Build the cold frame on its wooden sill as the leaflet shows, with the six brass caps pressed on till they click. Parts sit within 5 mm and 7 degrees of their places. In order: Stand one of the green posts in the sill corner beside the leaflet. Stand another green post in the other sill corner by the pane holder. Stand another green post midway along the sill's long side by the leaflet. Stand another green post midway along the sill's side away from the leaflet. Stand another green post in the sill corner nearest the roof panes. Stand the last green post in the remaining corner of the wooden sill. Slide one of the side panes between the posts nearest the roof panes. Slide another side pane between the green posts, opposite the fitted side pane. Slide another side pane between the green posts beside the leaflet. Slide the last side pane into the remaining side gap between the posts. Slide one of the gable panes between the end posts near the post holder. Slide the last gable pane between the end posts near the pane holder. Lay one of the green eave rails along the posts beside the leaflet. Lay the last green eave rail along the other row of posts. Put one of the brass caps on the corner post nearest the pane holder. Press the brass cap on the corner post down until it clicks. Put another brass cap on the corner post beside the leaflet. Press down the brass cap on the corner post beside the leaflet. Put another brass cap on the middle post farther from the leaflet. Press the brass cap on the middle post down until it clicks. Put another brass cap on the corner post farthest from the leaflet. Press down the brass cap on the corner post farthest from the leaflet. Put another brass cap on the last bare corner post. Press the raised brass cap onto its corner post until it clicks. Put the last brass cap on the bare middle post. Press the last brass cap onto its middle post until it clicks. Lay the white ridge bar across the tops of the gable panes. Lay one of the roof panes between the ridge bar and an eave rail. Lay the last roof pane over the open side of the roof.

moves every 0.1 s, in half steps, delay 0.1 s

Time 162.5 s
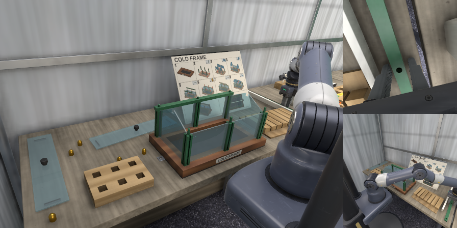C527 R662622524500600501586500551030e629537451

hold
hold
hold
hold
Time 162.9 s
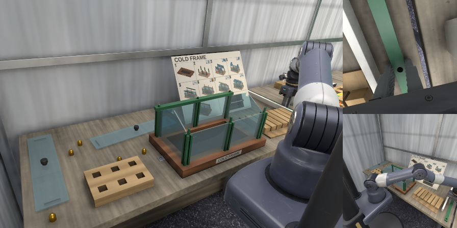C527 R662622524500600500586500551020e629537451

hold
R499490497
R499478497
R497456496
R494438495500502500500
R488418487500508500500
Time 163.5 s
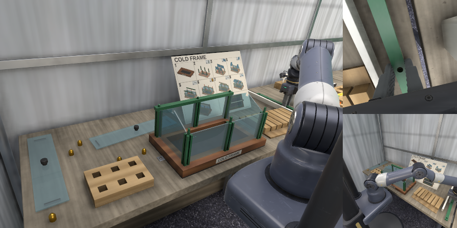C527 R662616524500600501586500550020e628532450

R480404478500512500500
R468400466500518500500
R456410455500524500500
R446426443500530500500
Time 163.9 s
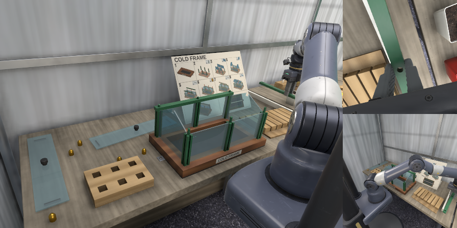C527 R656597519500600501592500540020e623514442

R437436434500534500500
R431450429500536500500
R428460425499536502500
R428470425497534501500
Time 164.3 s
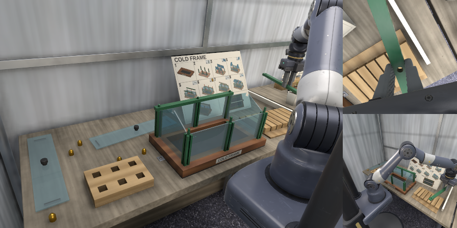C527 R642584504501600501599499515020e613495428

R426474424497534501500
R426476424500536500500
R425474423500536500500
R425474423499534502500
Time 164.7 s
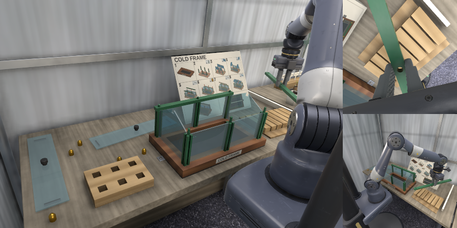C527 R626579488501600501599499488020e604483412

R426476424499536502500
R426476424499536502500
R425474423500536500500
R428476425500534500500
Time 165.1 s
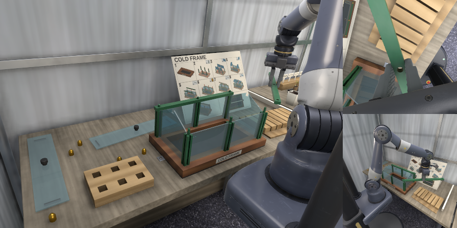C527 R610574472500600501592500462020e597475395

R426476424499536502500
R426474424499536502500
R425474423499536502500
R425474423499536502500
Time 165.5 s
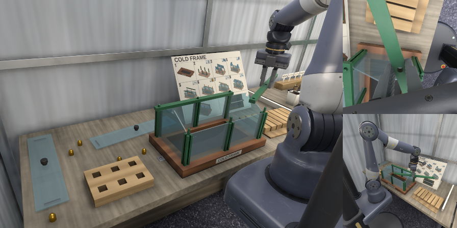C527 R594569455501600501579500438020e593472377

R426476426499534502500
R426478429499532502500
R427478427497528501500
R426486426497522501500
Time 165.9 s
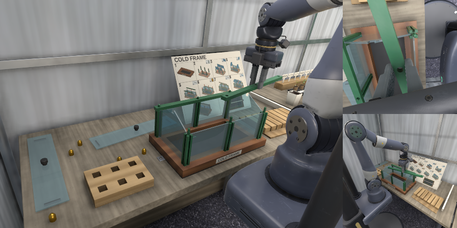C527 R577564438500600501560501420020e597473361

R426498426499516502500
R430520430499510502500
R435540438499506502500
R454556458
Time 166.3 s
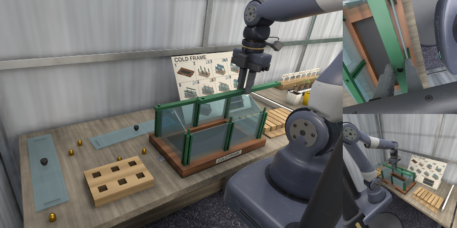C527 R562567422500600501551501414020e603473358

R472564476
R487554491
R495536497500500500500
R498516499
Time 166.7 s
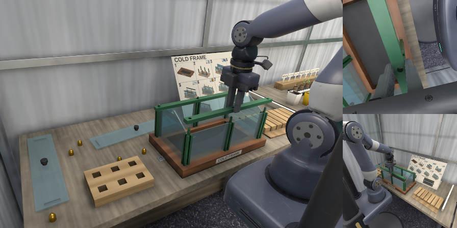C527 R556579418500600501551501414020e600473364

R500504500
hold
hold
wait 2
R504500502
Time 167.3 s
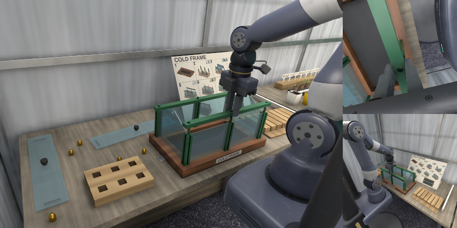C527 R556580418500600501551501414020e599472364

R503500504
hold
hold
hold
R502502501
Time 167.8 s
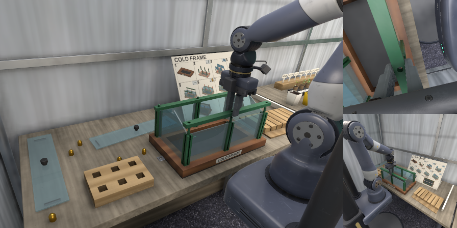C527 R556580418500600501551501414020e599472364

R503508499
R503512499
R502514501
R501518503
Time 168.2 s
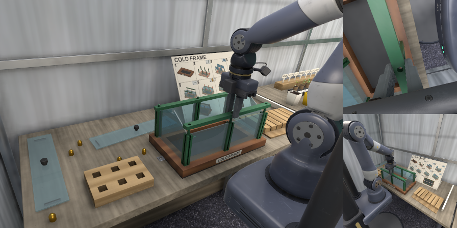C527 R556582418500600501551501414020e598472366

R502522501
R502520501
R500514500
R500508500
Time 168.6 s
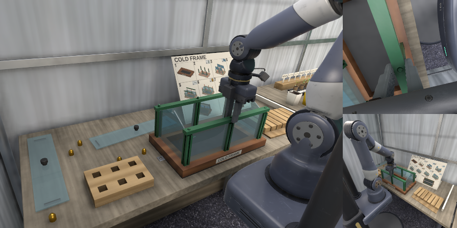C527 R556587418500600501551501414020e595472369

hold
hold
R502502501500500500514
hold
hold
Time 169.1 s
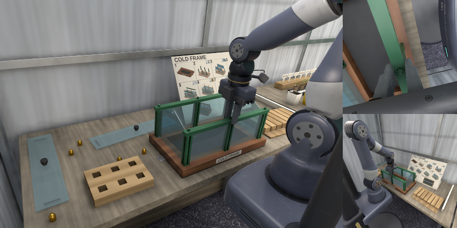C527 R556587418500600501551501414025e595472369

hold
R500494500
R500484500
R498468499
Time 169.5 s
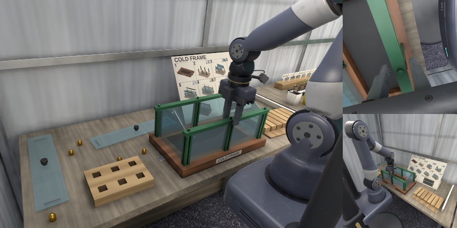C527 R556587418500600501551501414034e596472368

R496452500
R479438501
R454430501
R430438500
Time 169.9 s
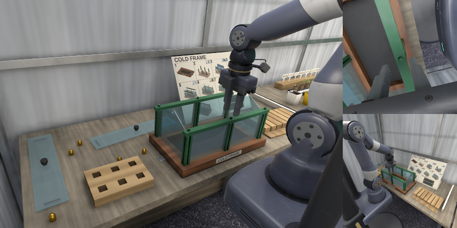C527 R553575418500600501551501414034e600473364

R411456499
R401478501
R395492503
R394504502
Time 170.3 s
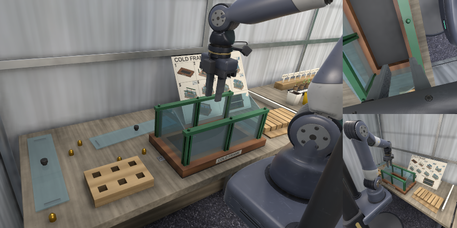C527 R533567418500600501551501414034e591472373

R394510500
R396518501
R398526502
R402538502
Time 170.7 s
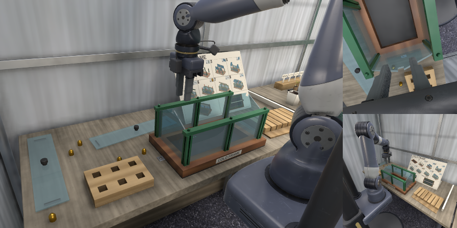C527 R510570418501600501551500414034e573475382

R412552500
R423568501
R438584502
R456592502
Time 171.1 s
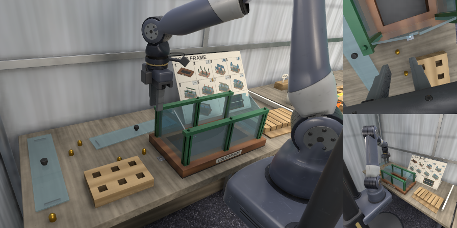C527 R491582418501600501551500414034e555482388

R472600502
R487596500
R497584501
R502566501
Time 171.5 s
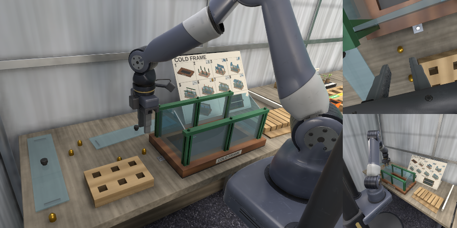C527 R485603419501600501551500414034e543491393

R502544501
R503524499
R503508499
hold
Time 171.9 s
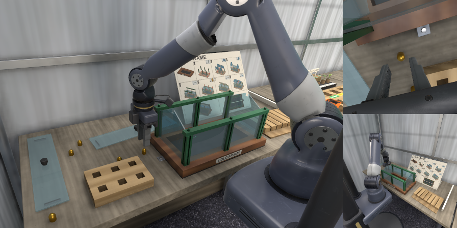C527 R485612419500600501551500414034e540494394

hold
hold
hold
R504496500
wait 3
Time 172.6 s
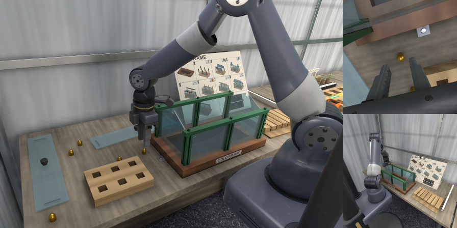C527 R485612419500600501551501414034e540493394

R503512499
R504524500
R504534500
R502538501499500502500
R502534501
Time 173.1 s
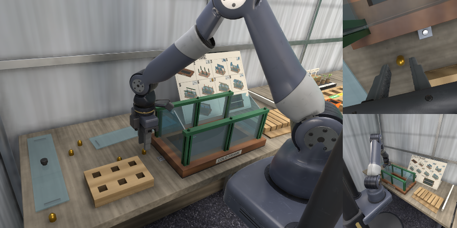C527 R486618419500600501551500414034e536497396

R503524499
hold
R503502499
R502498501500500500466
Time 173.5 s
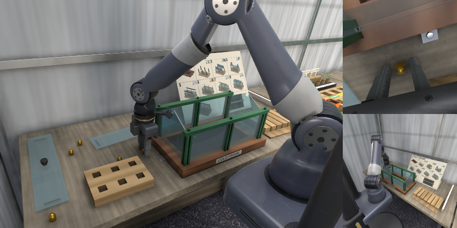C527 R485622419500600500551500414034e535498396

R502500501
hold
hold
R503498499
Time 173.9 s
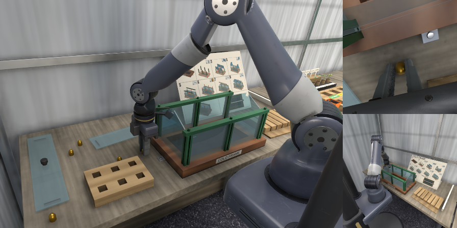C527 R485622419500600500551500414015e535499397

hold
hold
hold
R503490499
R503478499
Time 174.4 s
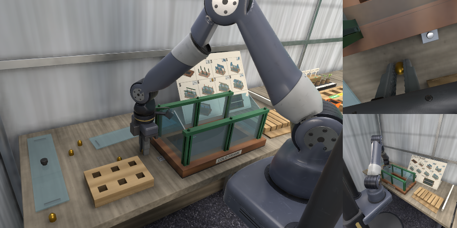C527 R485622419500600500551500414015e535498396

R503460499
R502442501
R502420501
R502404501
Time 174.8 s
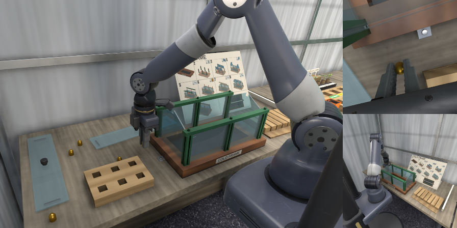C527 R485609419499600500551501414015e541492394

R506398501
R513396502
R525398504
R539404507
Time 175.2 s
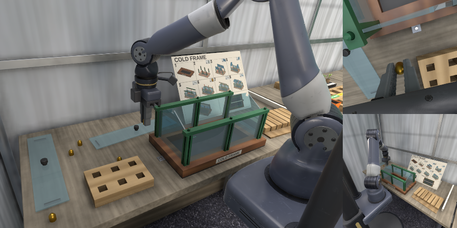C527 R488587419499600500551501414015e553484389

R557412511
R571426514
R586442517
R594460519
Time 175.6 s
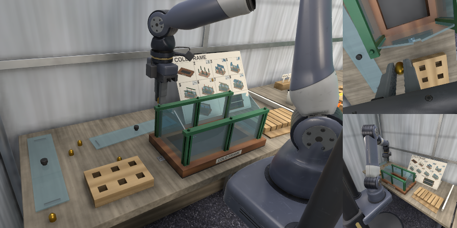C527 R502571422499600500551501414015e569476384

R602474521
R602486521
R602492521
R604496520
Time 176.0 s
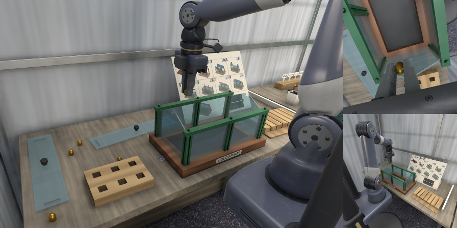C527 R524567426499600500551501414015e584473378

R606496521
R605496522
R605496522
R604496522
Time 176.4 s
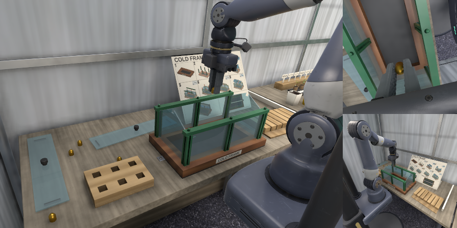C527 R547566430499600500551501414015e594472370

R604496522
R605498522
R605502522
R603508523
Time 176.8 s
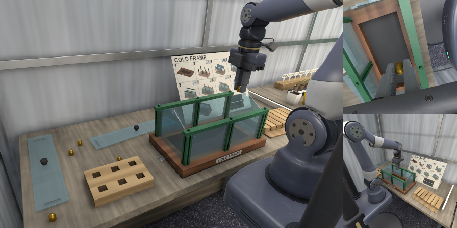C527 R570566434499600500551501414015e597472363

R601518522
R596530522
R576544519
R552554513
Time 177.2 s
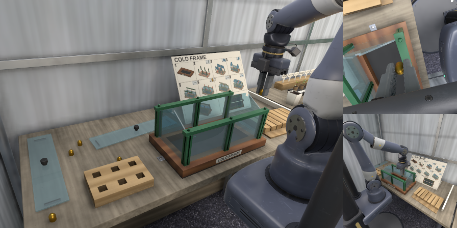C527 R589572438499600500550501414015e594472365

R528546507
R512534504
R504516502
hold
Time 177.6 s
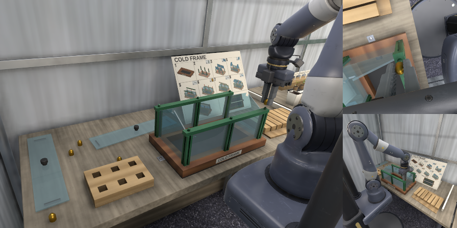C527 R593580439500600500551500414015e594472371

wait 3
R500502500
R499502502
hold
R500500500
